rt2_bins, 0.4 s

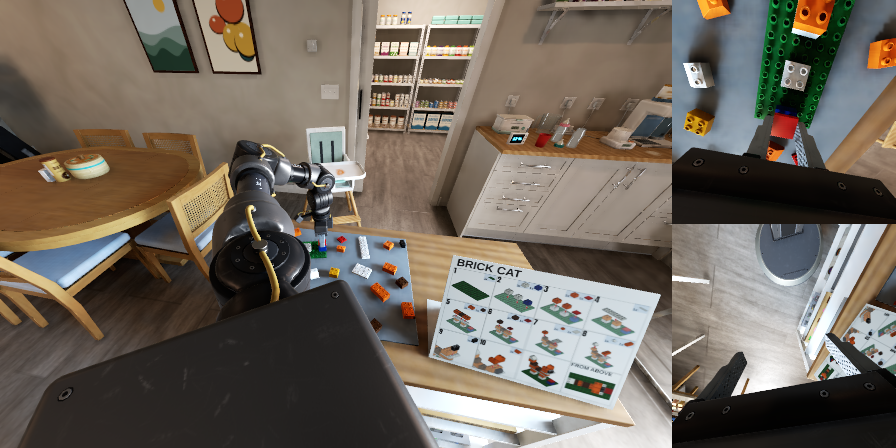R 364 -129 370, 0 0 -100, 0 100 0, 110. L 292 719 60, 0 0 -100, 34 94 0, 31. Base. Head 67 39. Camera 83 79 690, 30 72 -63, 92 -39 0

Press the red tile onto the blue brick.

0 128 128 128 128 128 128 0 128 129 126 128 128 128 255 128 128 128 128 128
